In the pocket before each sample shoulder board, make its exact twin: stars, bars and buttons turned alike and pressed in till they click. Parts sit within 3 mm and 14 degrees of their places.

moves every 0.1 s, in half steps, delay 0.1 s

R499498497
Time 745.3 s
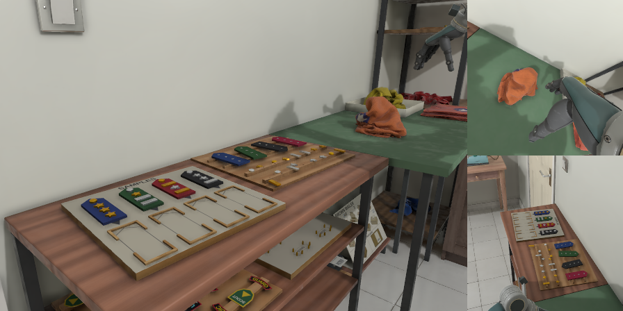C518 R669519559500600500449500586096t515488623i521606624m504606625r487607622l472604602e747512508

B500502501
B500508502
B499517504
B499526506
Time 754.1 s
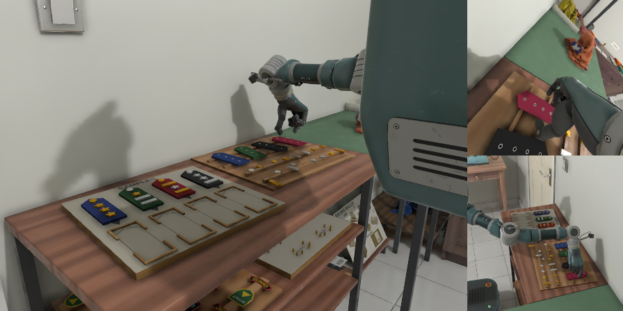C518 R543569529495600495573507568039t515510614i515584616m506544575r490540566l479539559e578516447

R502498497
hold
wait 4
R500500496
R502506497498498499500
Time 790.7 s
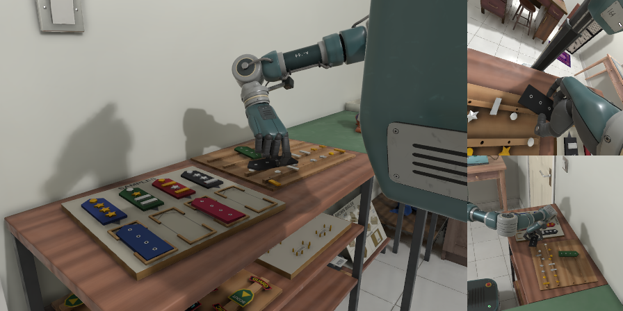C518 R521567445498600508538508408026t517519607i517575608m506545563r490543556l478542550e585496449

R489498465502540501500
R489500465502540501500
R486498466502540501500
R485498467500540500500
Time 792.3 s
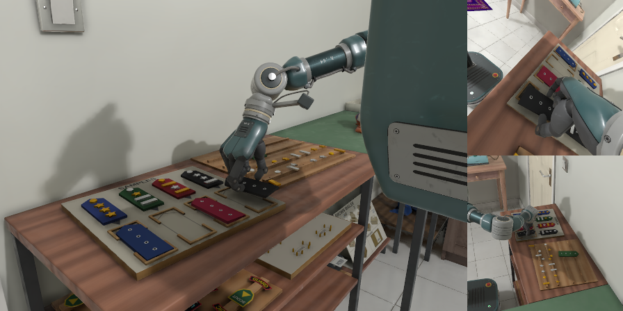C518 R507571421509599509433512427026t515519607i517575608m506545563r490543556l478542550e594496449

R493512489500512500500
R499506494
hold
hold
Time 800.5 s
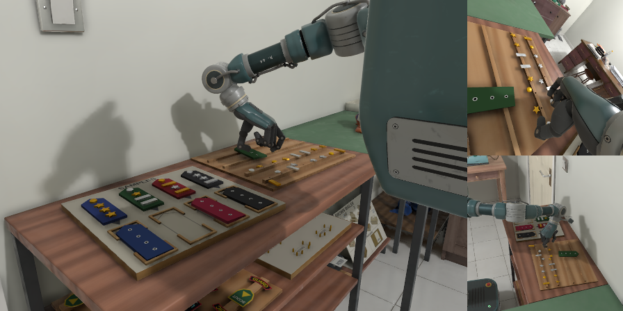C518 R516568472499600500600501493032t516515608i516579609m506543574r490540566l479539559e563492445

R490500550501460498500
R489502552502460501500
R488504554502460501500
R487506555500460500500
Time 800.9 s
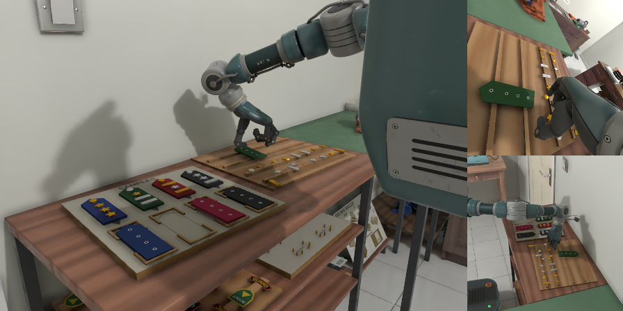C518 R514568483500600500598500521032t516515608i516579609m506543574r490540566l479539559e560492444

R488508554500462500500
R491508549502466501500
R493506538502472501500
R495506527502480501500
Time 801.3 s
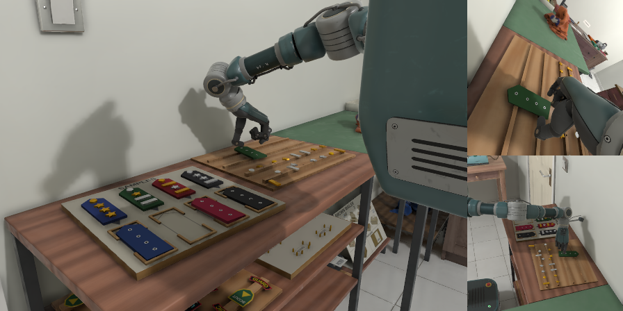C518 R512570495500600500589500546032t516515608i516579609m506543574r490540566l479539559e558493444

R495504516500488500500
hold
R499500497
hold
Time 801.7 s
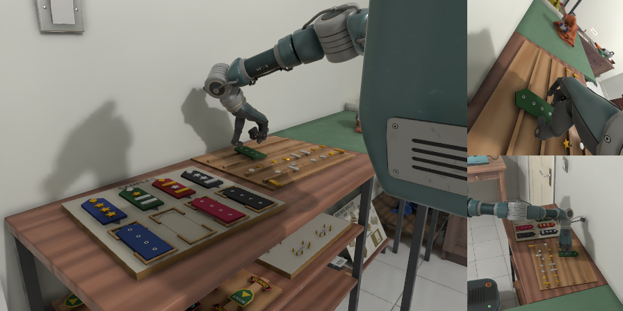C518 R511571498500600499585500553032t516515608i516579609m506543574r490540566l479539559e557495443

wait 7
R499498497503500499500
hold
R499504497
R501512498
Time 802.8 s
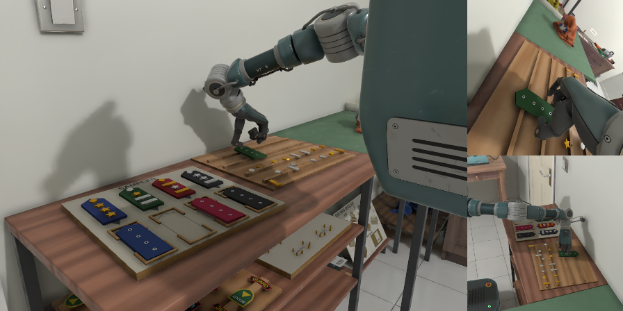C518 R511571498500600500585500552032t516515608i516579609m506543574r490540566l479539559e557495443

R501520498
R501522498
R502518497
R502514497
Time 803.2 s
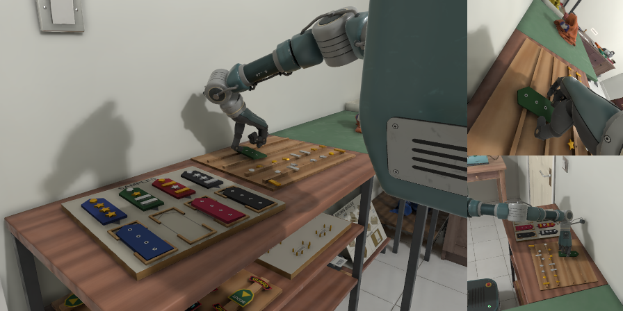C518 R511575498500600500585500552032t516515608i516579609m506543574r490540566l479539559e556497443

hold
R499502497
hold
hold
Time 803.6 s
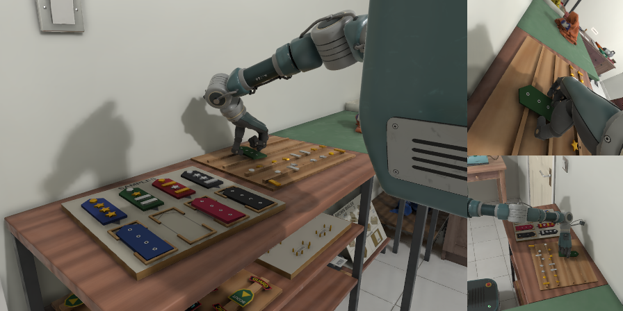C518 R511577498500600500585499552032t516515608i516579609m506543574r490540566l479539559e556498443

hold
hold
R502496497
hold
R500496496
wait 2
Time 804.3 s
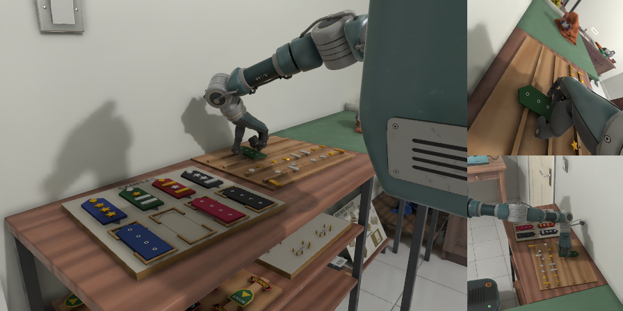C518 R511577498500600501585499552032t516515608i516579609m506543574r490540566l479539559e556498443

Rt501505498i501495499
hold
R501498498
Rt500505500i500495500
Rt499502499i500497499
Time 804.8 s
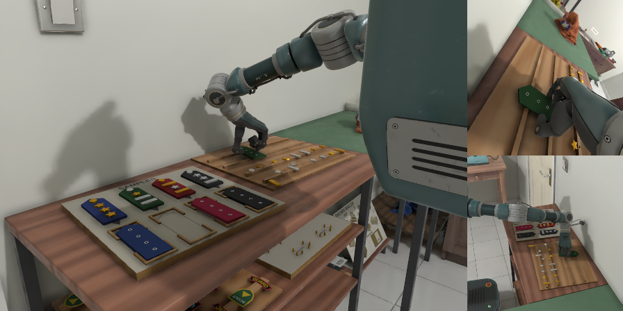C518 R511577498500600501585500552026t517518607i516575608m506543574r490540566l479539559e556498443

Rt500505499i501494498m500500498r500500497l500501498
Rt500509497i501490496m500500497l501500497
Rt501510497i502490496m500500497l501501497
Ri502489496m500500497r500500497l501501498
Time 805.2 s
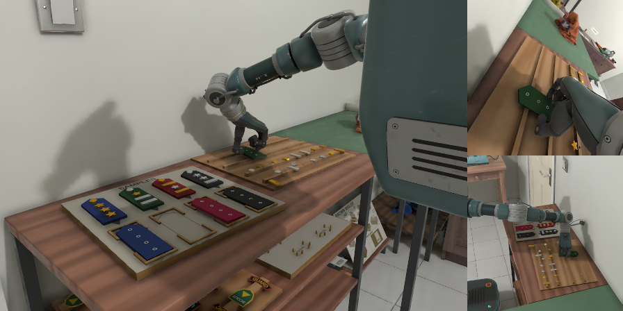C518 R511577498500600500585500552026t517518607i516575608m506544572r491541564l479539557e556498443

Rm500500497l501501498
Rt500510497m500500497r499500497l500500498
Rm500500497r499500497l500500498
hold
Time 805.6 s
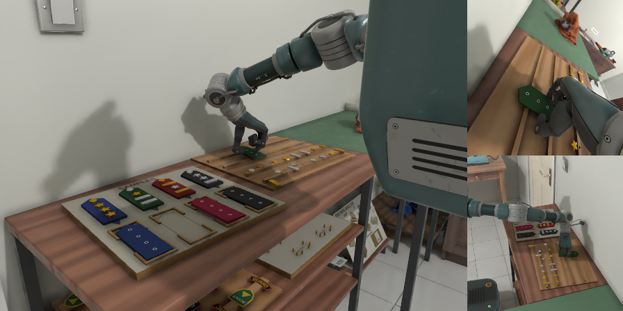C518 R511577498500600500585500552026t517519607i517575608m506544569r490540561l479540555e556498443

R500496496m500500497r500501497l500501498
R500490496
R500480496m500500497r500501498l500501498
R500470493
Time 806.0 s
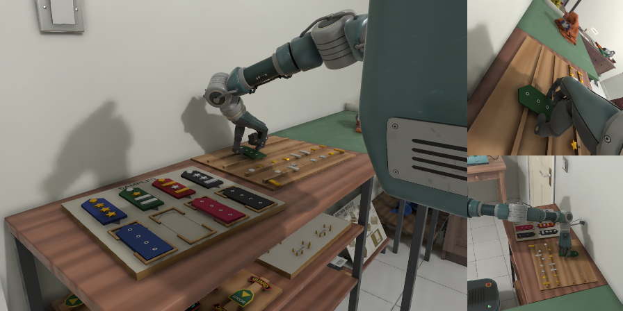C518 R511576498500600501585500552026t517519607i517575608m506544565r490541558l479541552e556498443

R497466482
R490464466499500502500m500501499r500501499
R482470442499498502500
R475476419499496502500
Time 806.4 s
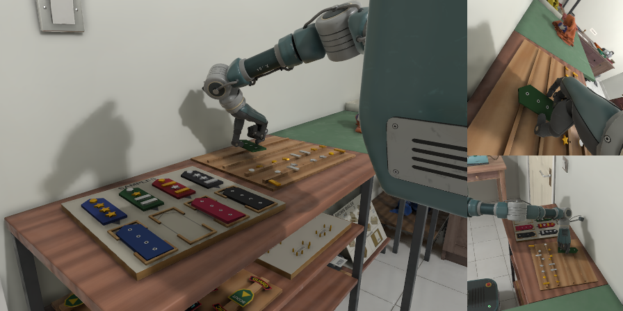C518 R510569494499600500585500553026t517519607i517575608m506544563r490542557l478541551e559492444

R469486401498494503500
R467492393496494502500
R467498390496494502500
R465498389498494503500
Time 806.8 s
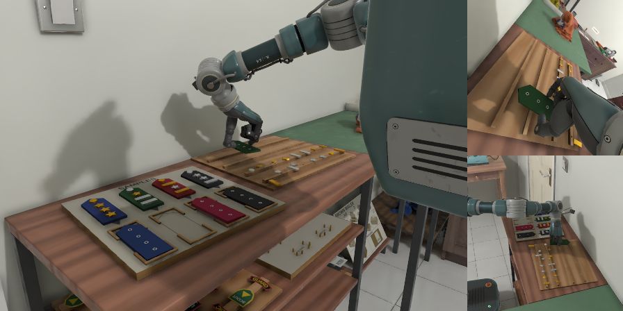C518 R504567476498600499583502556026t517519607i517575608m506545563r490542556l478541551e559488444

R465498389498494503500
R466498387496494502500
R466498387496494502500
R465500389496494502500
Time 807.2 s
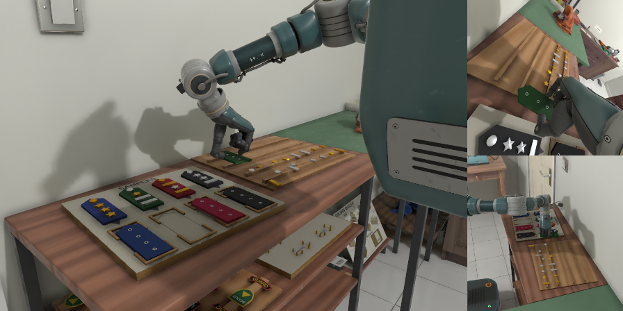C518 R497567454496600498580505559026t517519607i517575608m506545563r490542556l478541551e555487442

R465500389496494502500
R465500389496494502500
R466500387498494503500
R465504389498494503500
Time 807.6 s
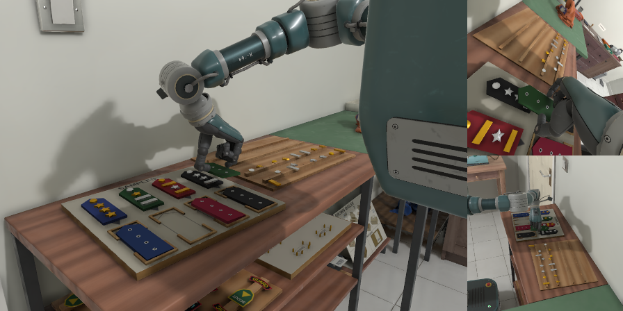C518 R490567431494600495578507563026t517519607i517575608m506545563r490542556l478541551e545488438

R465510389496494502500
R467516390496494502500
R468518396498494503500
R472520405498494503500
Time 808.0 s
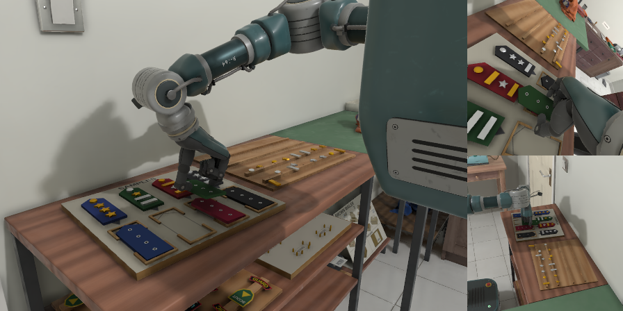C518 R482569408492600494575510566026t517519607i517575608m506545563r490542556l478541551e534491430

R476518424
R482516445497498501500
R489512468
R497506486e495516497
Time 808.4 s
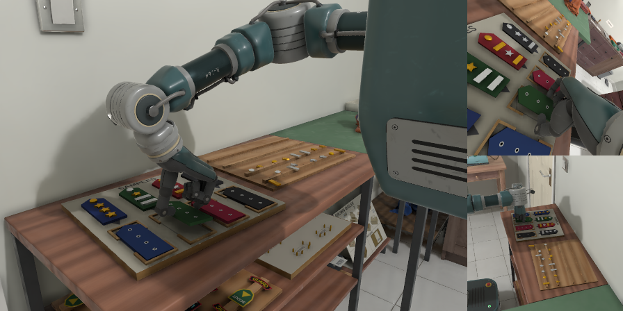C518 R477573392491599492573511568026t517519607i517575608m506545563r490542556l478541551e524495421

R500502496e499512502
hold
hold
hold
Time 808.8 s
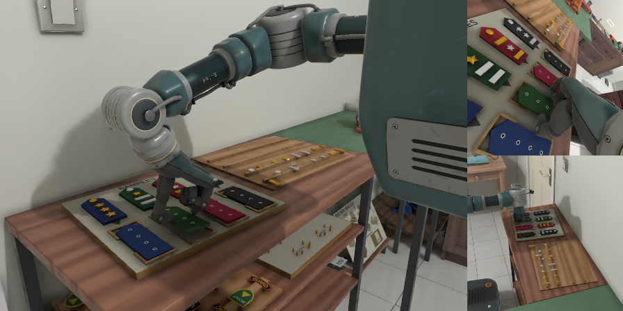C518 R477574390491599492573512568026t517519607i517575608m506545563r490542556l478541551e524497421

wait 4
R503500499
hold
R500500500
hold
hold
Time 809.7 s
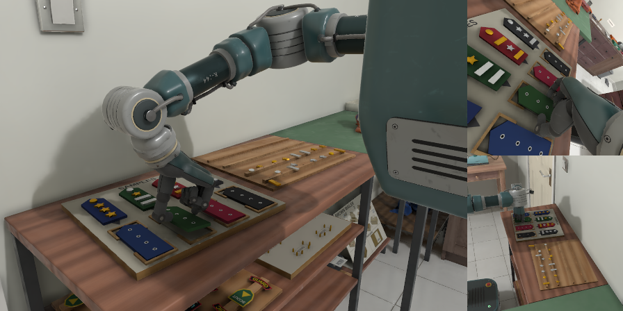C518 R477574390491599492572512568026t517519607i517575608m506545563r490542556l478541551e524497421

R502500497
hold
hold
hold
R502504497505498503500
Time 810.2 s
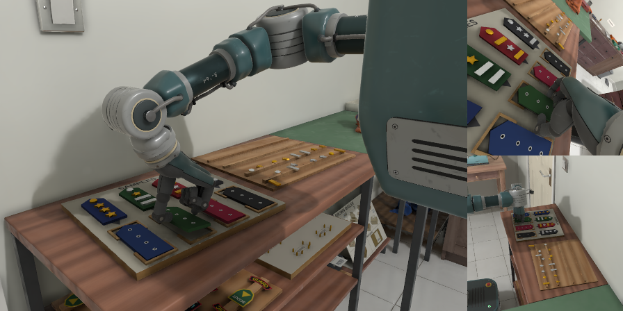C518 R477574390491599492572512568026t517519607i517575608m506545563r490542556l478541551e524497421

R505510496507496507500
R503510495506496506500t499510497r500501499e503518502
R504506498
R506504499501500498500
